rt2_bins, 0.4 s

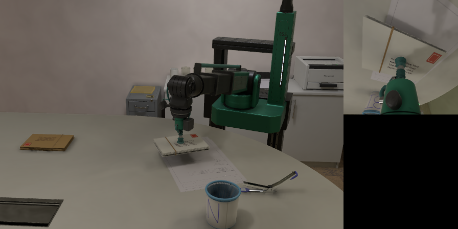R 799 -26 59, 0 0 -100, -98 21 0, 0. Camera 1837 384 598, -86 -36 -37, -39 92 0

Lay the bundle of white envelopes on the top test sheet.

0 117 156 116 127 128 123 255
